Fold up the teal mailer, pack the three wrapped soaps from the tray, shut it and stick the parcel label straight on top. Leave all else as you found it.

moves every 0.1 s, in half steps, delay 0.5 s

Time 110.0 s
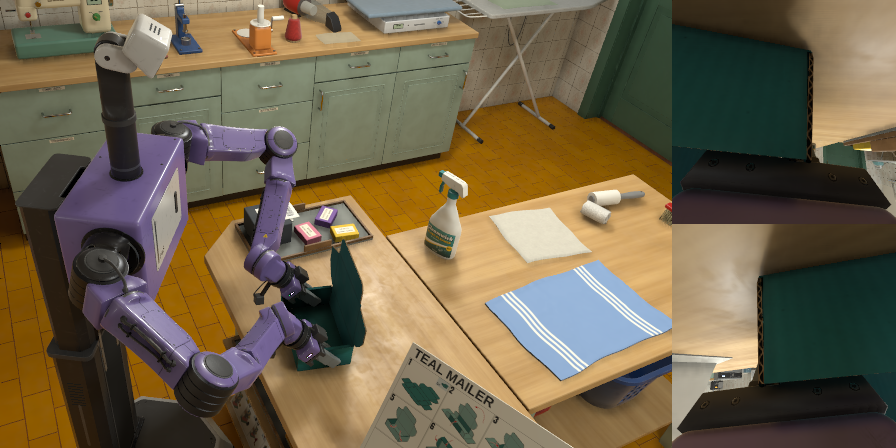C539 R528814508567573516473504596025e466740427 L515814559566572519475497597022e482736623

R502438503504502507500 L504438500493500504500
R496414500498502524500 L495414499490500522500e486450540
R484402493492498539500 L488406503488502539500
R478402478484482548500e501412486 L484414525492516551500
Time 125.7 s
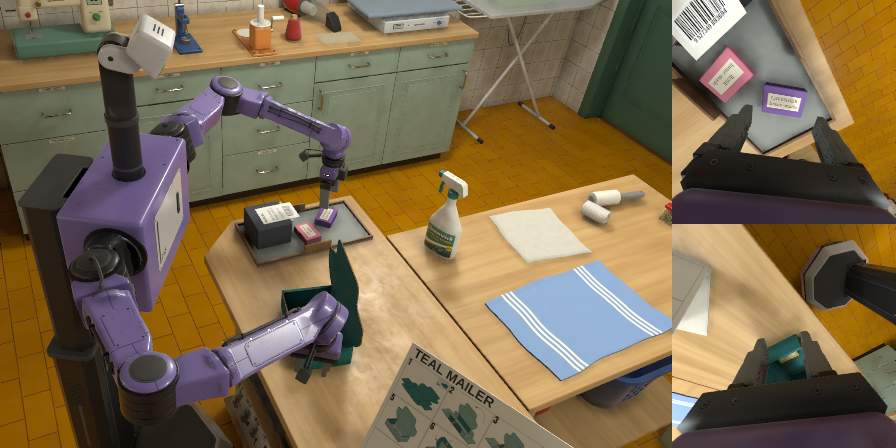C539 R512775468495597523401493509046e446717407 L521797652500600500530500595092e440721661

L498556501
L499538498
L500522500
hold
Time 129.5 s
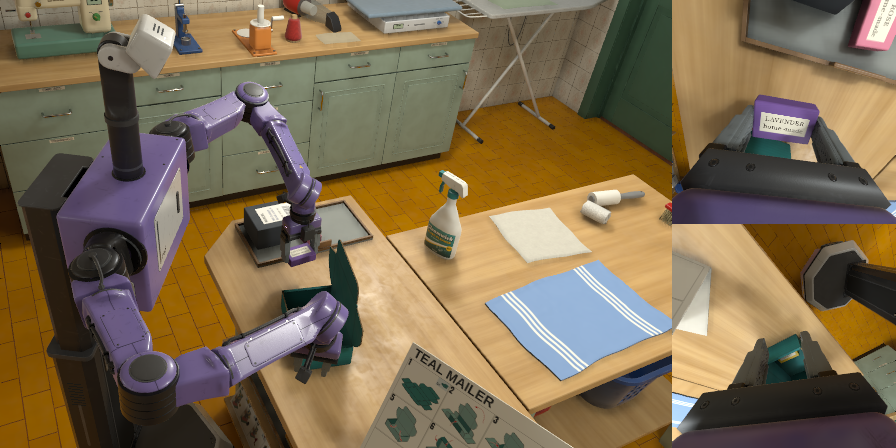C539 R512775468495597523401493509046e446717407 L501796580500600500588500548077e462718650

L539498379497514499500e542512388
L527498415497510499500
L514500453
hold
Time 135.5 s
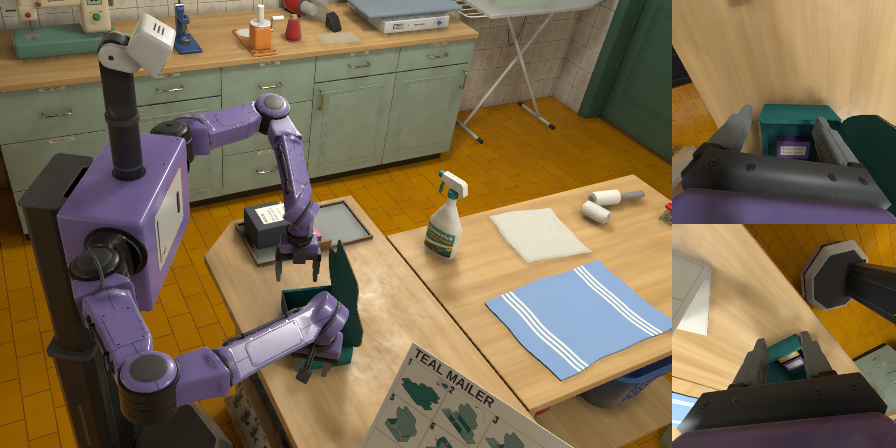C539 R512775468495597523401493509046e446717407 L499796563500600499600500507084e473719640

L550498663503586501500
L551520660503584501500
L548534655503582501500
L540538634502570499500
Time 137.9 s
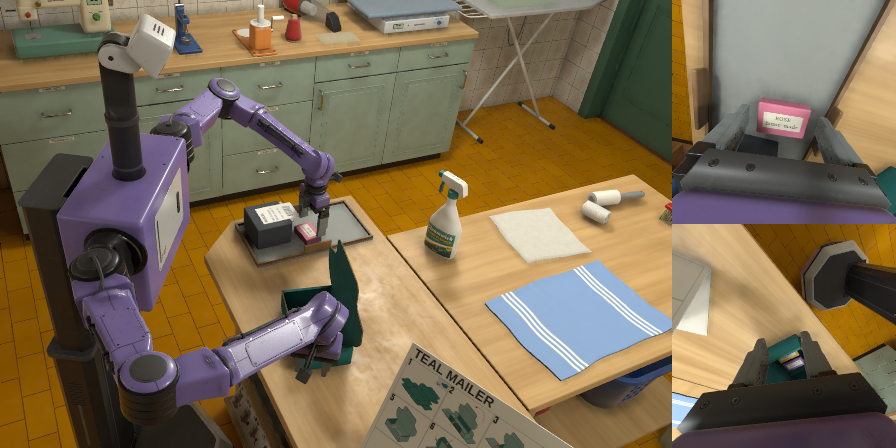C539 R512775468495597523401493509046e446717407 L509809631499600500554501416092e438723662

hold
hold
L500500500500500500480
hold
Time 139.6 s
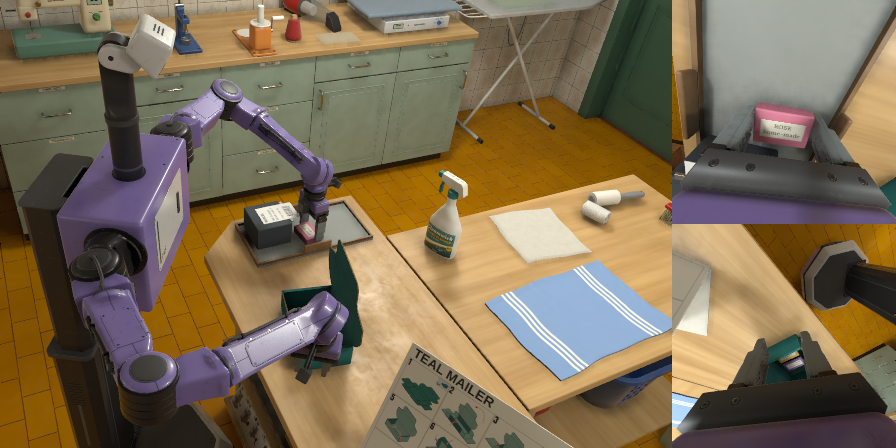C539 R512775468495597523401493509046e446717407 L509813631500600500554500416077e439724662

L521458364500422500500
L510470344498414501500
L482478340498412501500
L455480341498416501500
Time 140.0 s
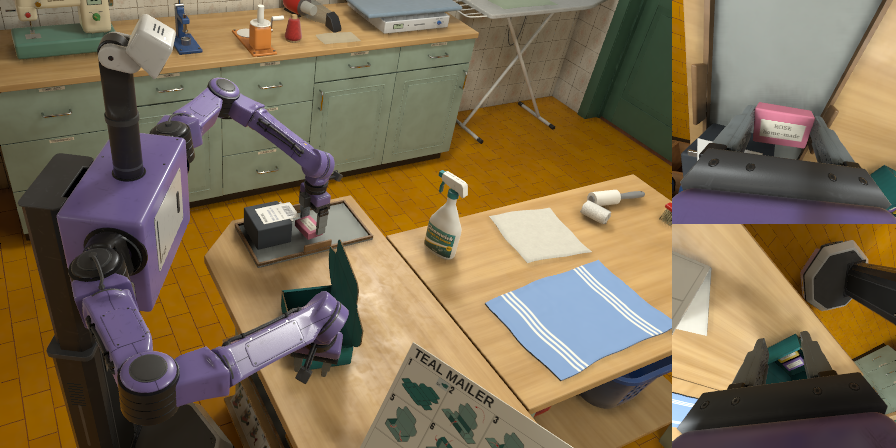C539 R512775468495597523401493509046e446717407 L510805629500600500558500418077e438723662

L435482343500420500500e563490466
L432484345500424500500e573486454
L456488343500432500500e591486434
L487492341498440501500e608480408
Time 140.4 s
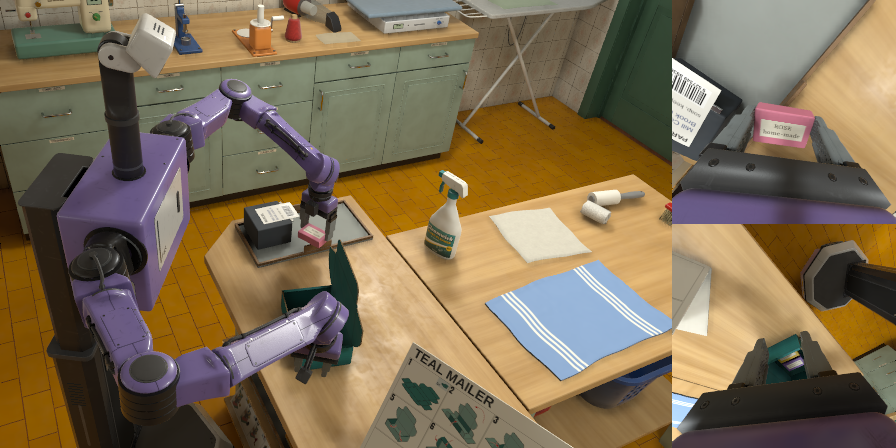C539 R512775468495597523401493509046e446717407 L513798609500600501585500447077e447721659

L520496338498448501500e615482388
L540496341498454501500e608484375
L545498361497464499500e587490386
L537498391497474499500e563496401
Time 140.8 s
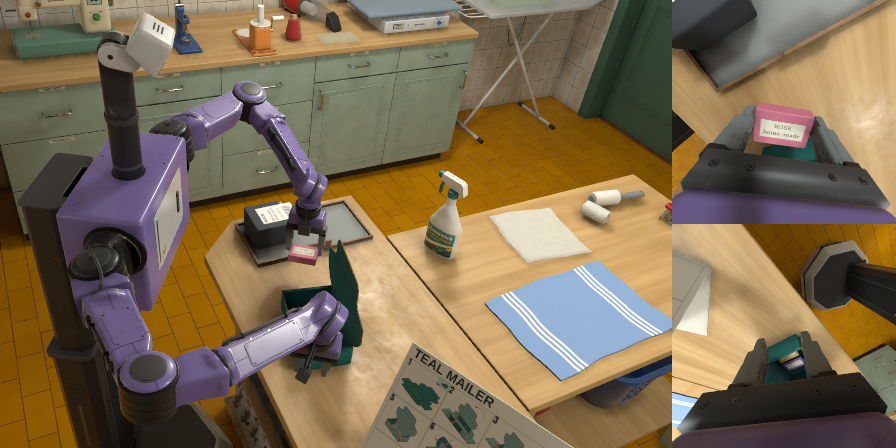C539 R512775468495597523401493509046e446717407 L504795585500600501599500487077e457719653

L526498432497484499500
hold
L507500489499496498500
hold
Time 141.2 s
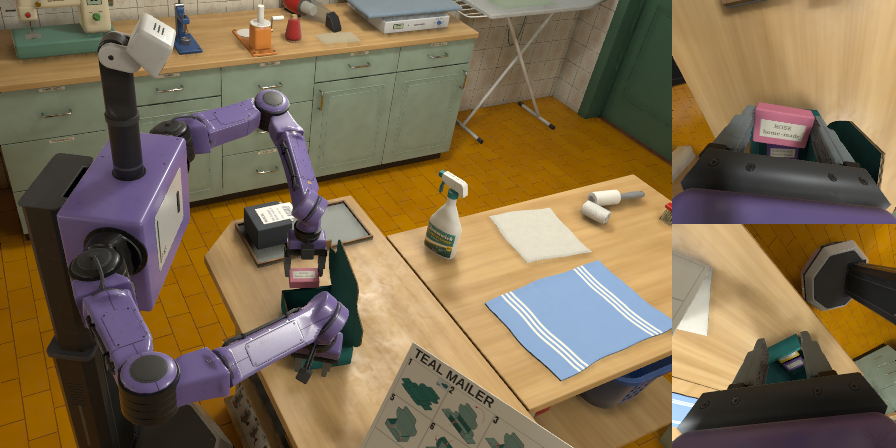C539 R512775468495597523401493509046e446717407 L506795560499600501599501515077e475716637

hold
hold
L500508500
L500520500
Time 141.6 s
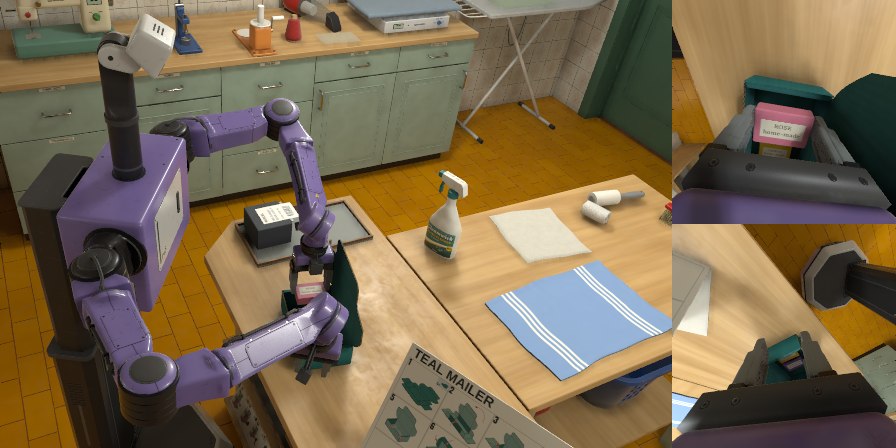C539 R512775468495597523401493509046e446717407 L510794549499600500597501524077e483715625

L500542500
L500558500
Re500498500 L500570500e506540490
L500574500e503544494
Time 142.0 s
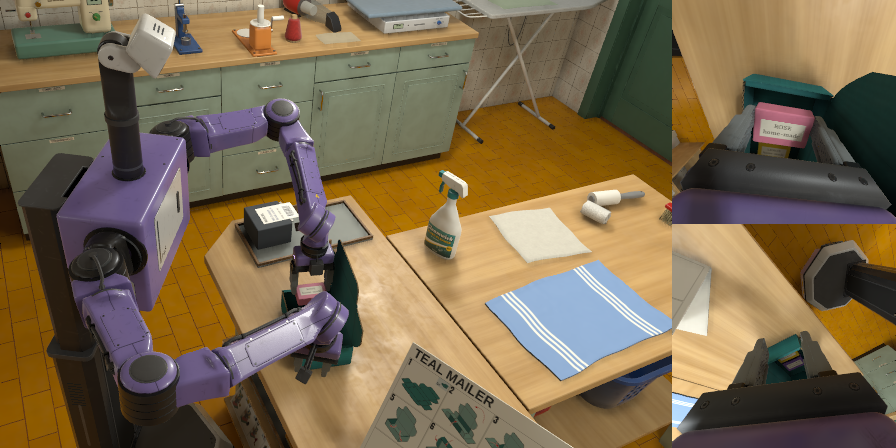C539 R512775468495597523401493509046e446717407 L510795549500600500597500525077e483715624

L500568500
L500558500
L498542501
L500528500
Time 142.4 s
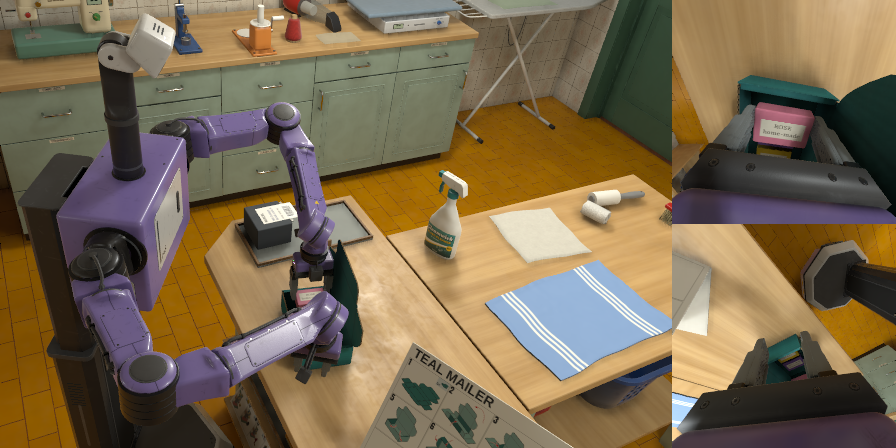C539 R512775468495597523401493509046e446717407 L510801549500600500597500525077e483717623

hold
L500506500
hold
hold
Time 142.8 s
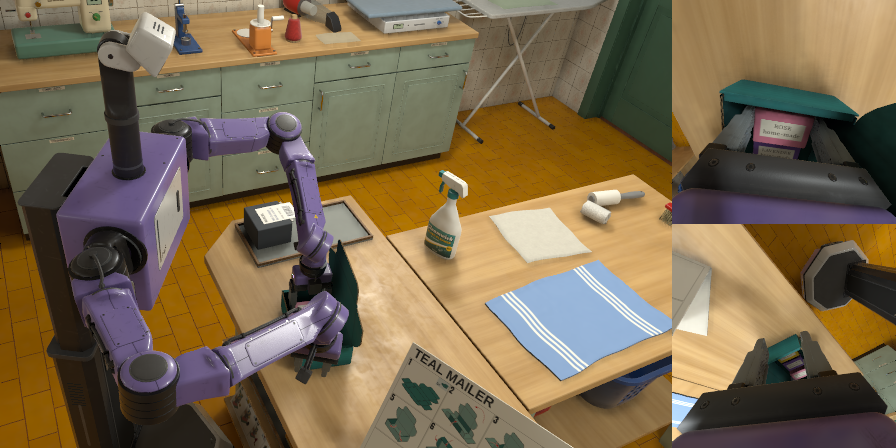C539 R512775468495597523401493509046e446717407 L510811549500600500597500525077e484724622

L500500500
hold
hold
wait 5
R505498509499498498496 L500500500500500500510
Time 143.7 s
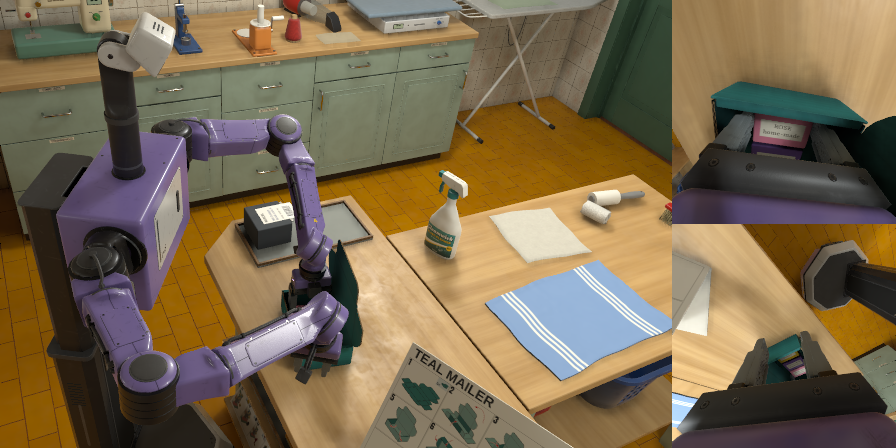C539 R512775468495597523401493509046e446717407 L510814549500600500597500525077e484725621

R513494518499494498500 L500500500500500500507
R526490533497490495500
R538484545494484494500 L500496500
R546482556493482492500 L500480500
R549480562493480492500 L501458502
R550480563493480492500 L499428503497500499500
R550480563493478492497e559492558 L498404508495500499500e485454534
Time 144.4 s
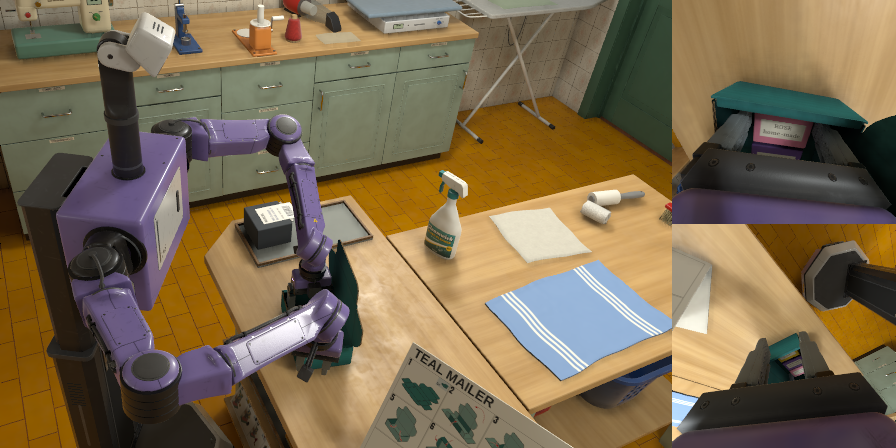C539 R513774470496597523400494507042e447716407 L510814549500600500597500525084e484725621

R551478565493478492500e558492561 L492386523485500495500e460454567
R551480565492478491500e555496563 L484378541474500492500e433464603
R551480565492480491500 L479378563460500486500e398478635
R550480566492480491500 L479382579451500482500e360494654
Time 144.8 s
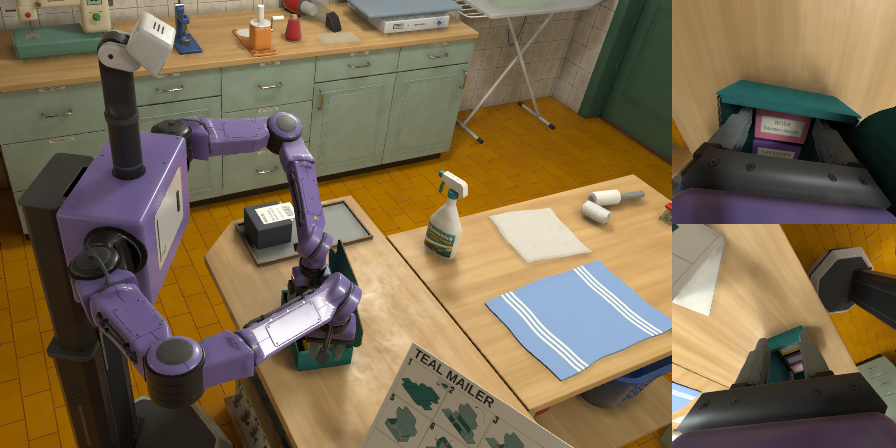C539 R520772478497598519400497498042e455714413 L510810549500600500597500525084e484724621

R546484564493482492500 L493396592445500481500
R540492558496484493500 L515414598442500480500
R535504549 L544438597446500483500
R527514540 L565460589452500484500
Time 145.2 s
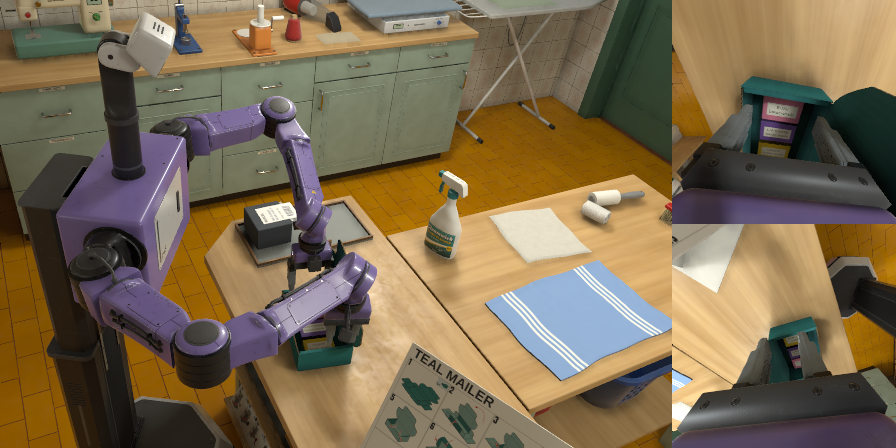C539 R528769487499599515401501486039e465713423 L509793552503600492597499525084e480717630

R520520530499498498500 L568480567465500488500
R514518520 L556492542477500492500
R507512512 L535500521488500495500
hold
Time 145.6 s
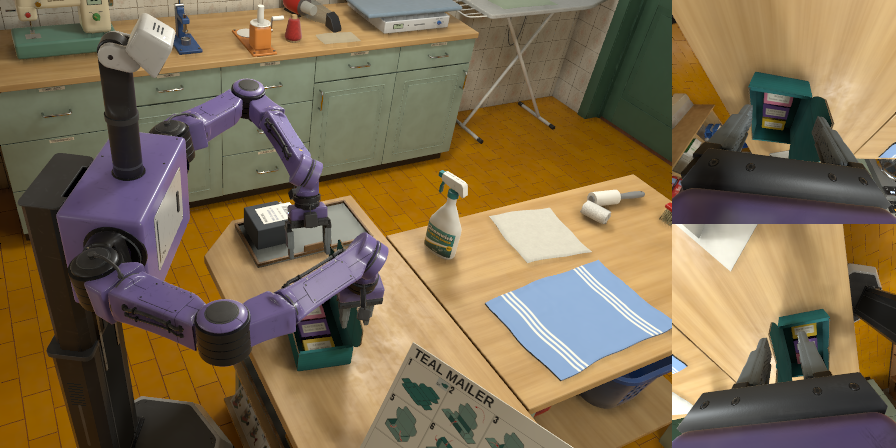C539 R535766497501599512403504476039e472712433 L509777566513592463597497525084e458717653

L505500501
hold
hold
hold
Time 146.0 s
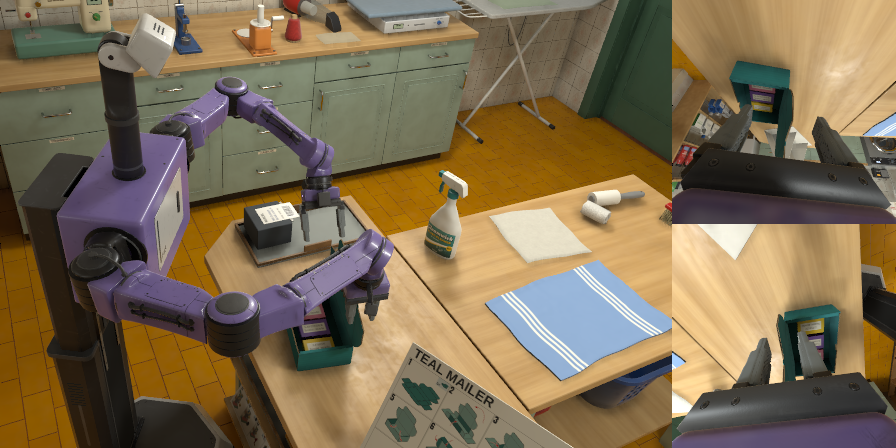C539 R538769502501599511403504475039e475713439 L518774576517583447597496526084e445720660

hold
hold
R502500499 L501504497500500500460
R503502501499500503500 L504508495499500503460
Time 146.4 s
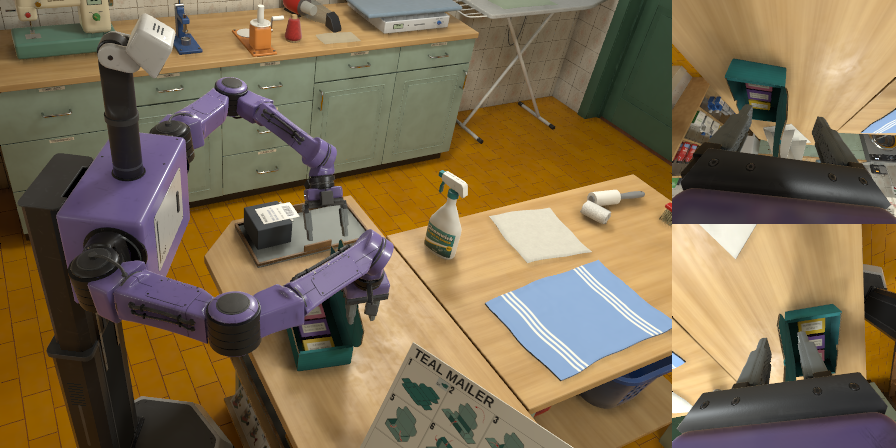C539 R538770503502599511403504475039e475713440 L520774577518582445597496526084e445720660

R506504503499500505500 L508518491499500505460
R510510506500500507500 L513526486500502507485
R510520506500500507500 L513534479500502507500
R507530505499500505500 L514540476499500505500
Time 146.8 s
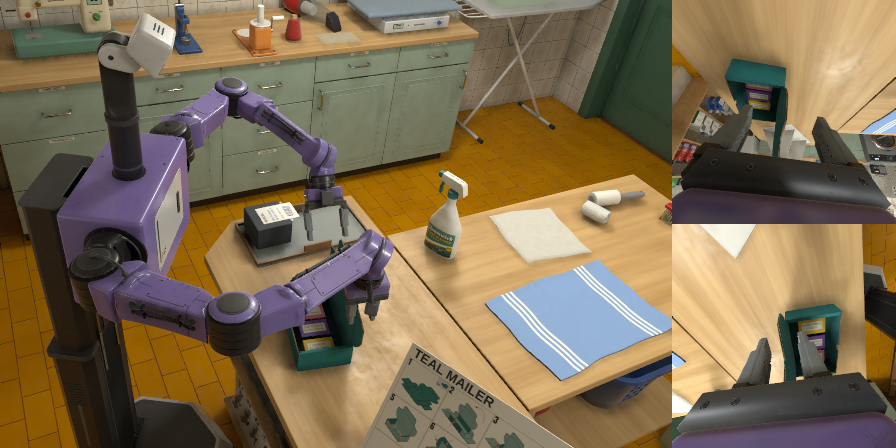C539 R539770503502599511403504475039e475713440 L520774577518582445597496526084e445720660

R503542505 L511544471
R500548504 L510544469
R499546505 L506540474500500500500
R498536504e504524502 L505530481
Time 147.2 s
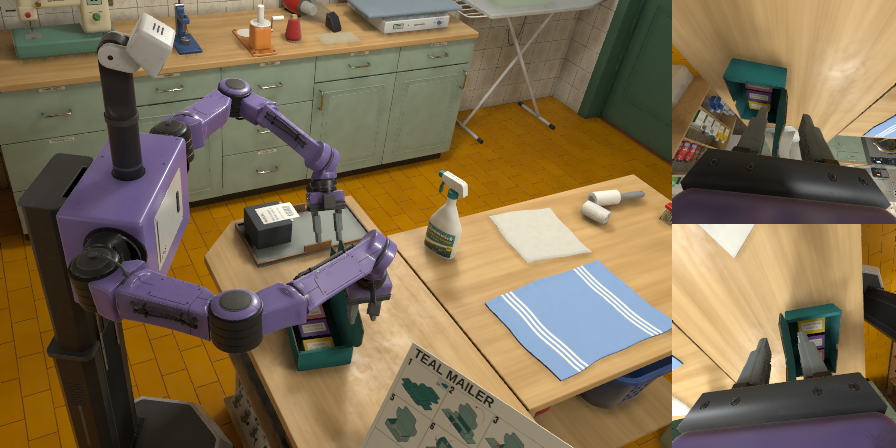C539 R540770503499599511403502475039e476713442 L521777575516582445597498525044e447720659

R499522503 L502518487e511510491
hold
hold
L500500500
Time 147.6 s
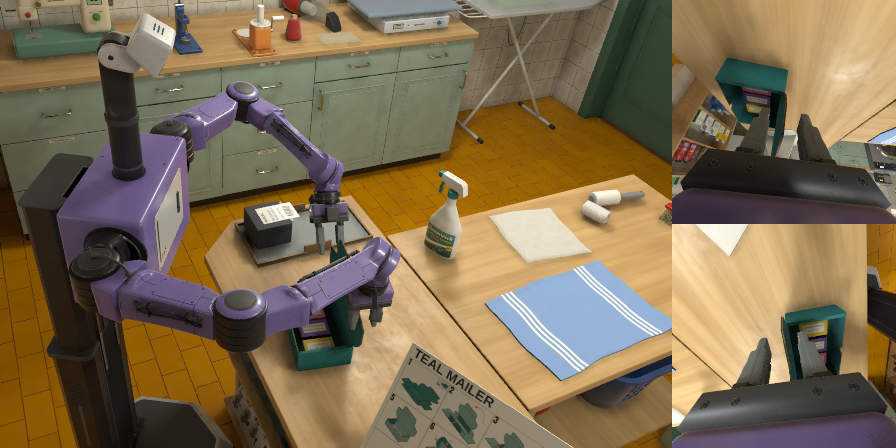C539 R540777504497599510403500475039e477716445 L523783571514582444597501525040e453721656

hold
hold
hold
hold
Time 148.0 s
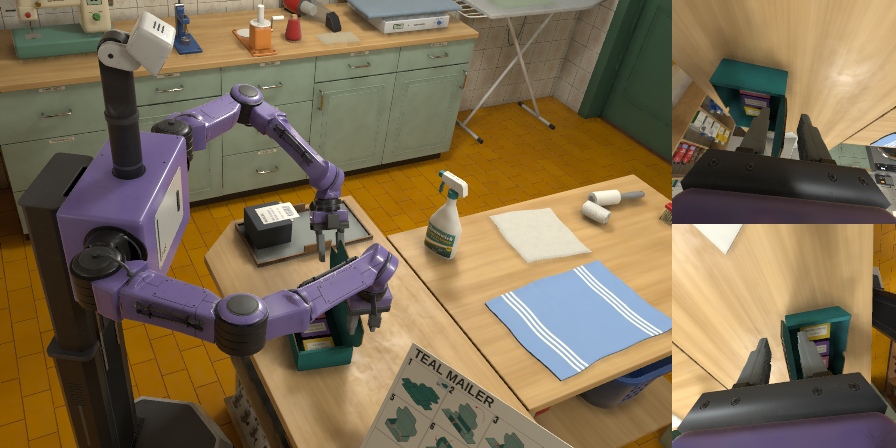C539 R540780504497599510403500475039e478719445 L523786569514582445597500525040e455722655

R500500500500500500461 L500500500500500500460
hold
hold
hold
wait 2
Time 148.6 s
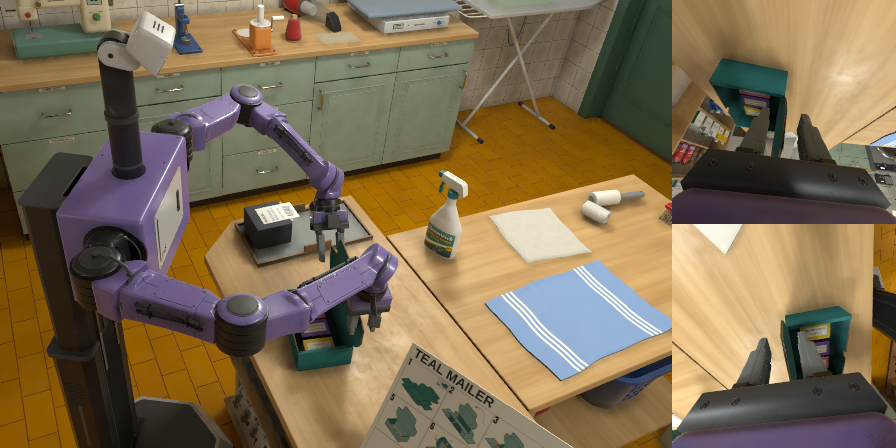C539 R540780504497599510403500475039e478719445 L523787569514582445597500525040e455722655

hold
hold
hold
hold
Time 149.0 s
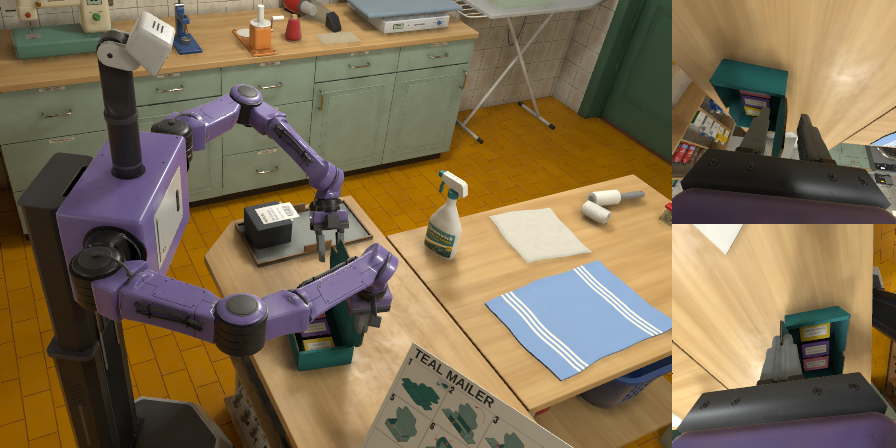C539 R540780504497599510403500475003e478719445 L523787569514582445597500525040e455722654

R498502501500504500500 L499500498500496500500
R496502500500510500500 L497500499500490500500
R491502501500526500500 L493500495500474500500
R484502500500548500500 L484500493502450499500
R478502501502572499500 L479500487502428499500
R471502503502588499500e489478472 L474502483501414497500
R469502506502596499500 L475502477499406498500
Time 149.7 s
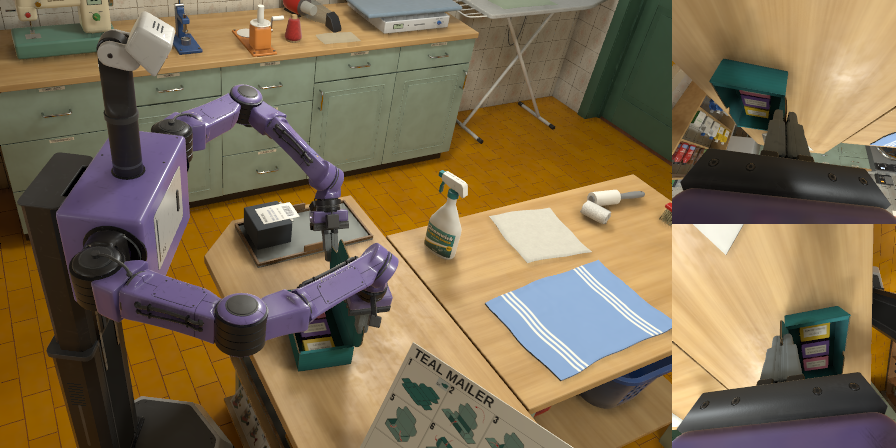C539 R540780504497599510403500475002e478719445 L523787569514582445597500526006e455722655

R469502511502600499500 L477502472498402497500
R471502514503602501500 L482500469498398497500e560514463
R473502518503604501500e496464500 L486500467497396495500e587514443
R474502522503604501500e499464510 L491500464497394495500e608516419
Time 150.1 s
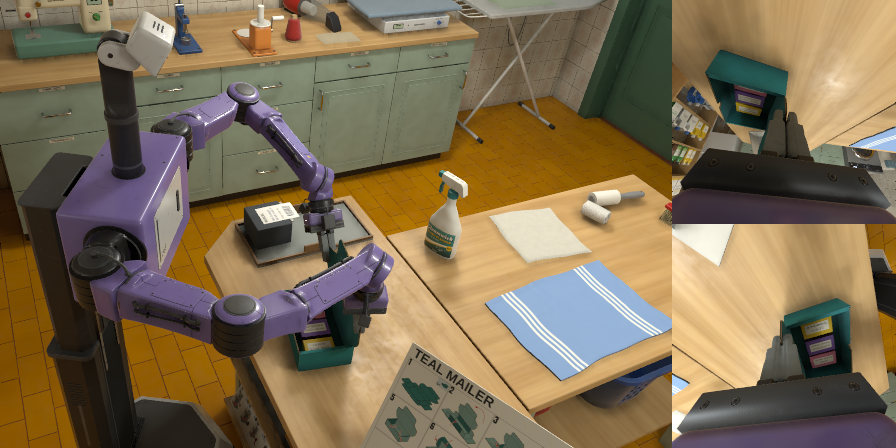C539 R538780504500599511400501495002e477717442 L521787568526582450589500545006e452721656

R477502525503606501500e501464518 L497502463497394495500
R480504525504602500500e502460524 L500502463498398492500
R482504522507592496500e501466518 L503504466499410487500
R487508514509574488500 L505506469500428479500
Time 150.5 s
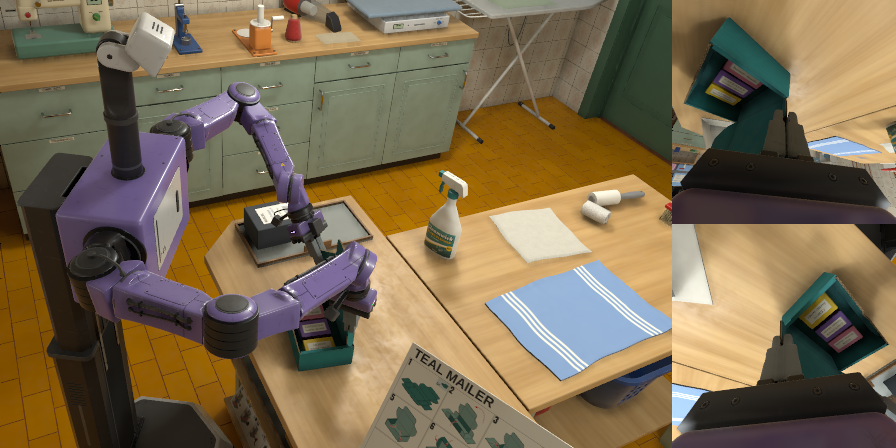C539 R534780505507599510411502545002e474712438 L517787565548582469556499583006e454722655

R490512503510548478500 L508512474504452470500
R496516493512526468500 L508516477507474464500
R496520486513512463500 L507520480510488457500
R499524482514504460500e477510451 L508522482512496456500
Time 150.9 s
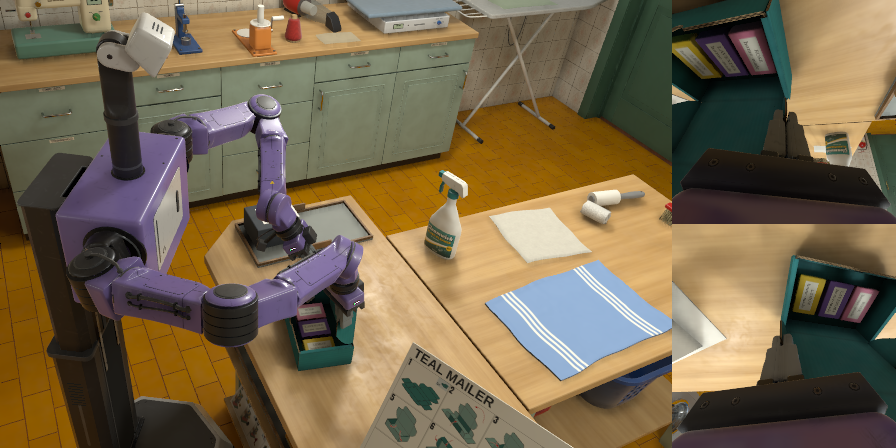C539 R530780508512599506449501586002e474706440 L516787560558581499502499600006e471724641

R499526482513502458500e477520451 L510522481511500455500e511562450
R501528481513500458500 L513524483511500455500e490606471
R502530483511500459500 L514524485512500456500e472632484
R502528487511500464500 L512524489511500459500e465624488
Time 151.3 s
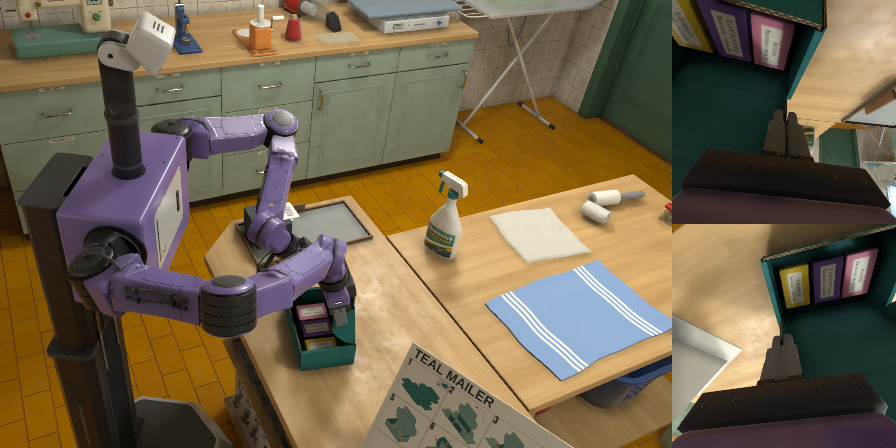C539 R529782509525597506479500598002e473702439 L516788556566573520470501596006e482725626

R501526490510500469500 L508520491510500465500e470594487
R500520493509500479500 L505514493508500474500e478562490
L504508495e486536492
Le494516497
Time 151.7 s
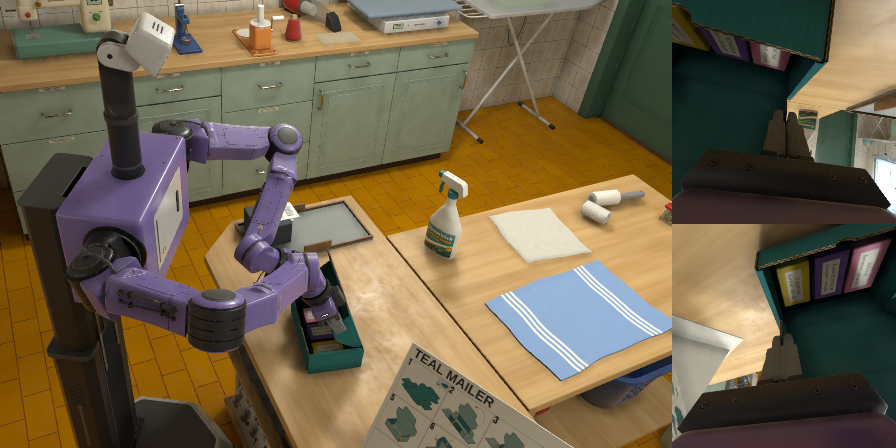C539 R529785506548587511480498598003e469704431 L518791553581554525469502595006e485733618

L502502499501500497500
hold
hold
hold
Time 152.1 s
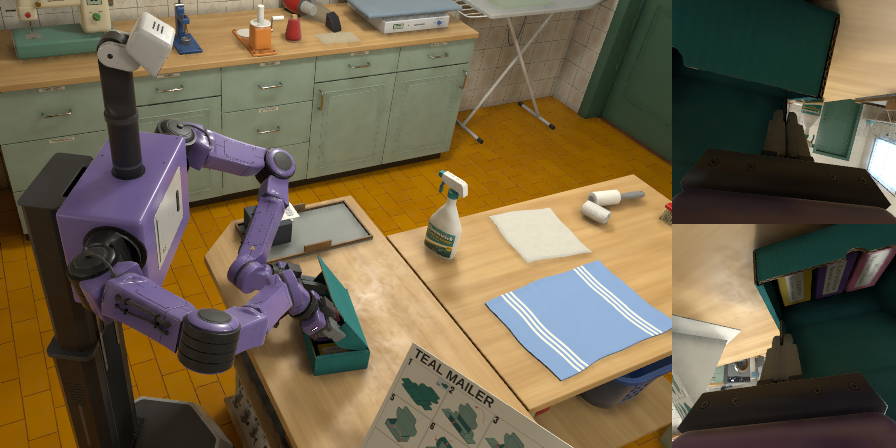C539 R529789505564575516480497598002e467710426 L519795551589536527470504595006e480749616

R502504499499500503522
hold
hold
hold
